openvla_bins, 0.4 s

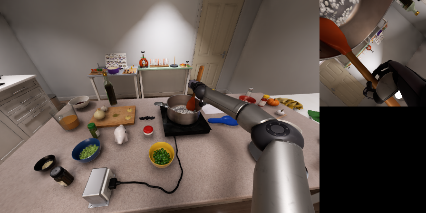R 244 -143 692, 65 -29 71, -75 -38 54, 7, tips 15 25 90, 15 52 91, 5 38 53, -8 37 47. Base. Head -6 35. Camera 1465, 0 -81 -58

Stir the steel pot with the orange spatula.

104 152 95 128 128 128 0 128 128 128 128 128 128 128 128 128 128 128 128 128 128 128 128 128
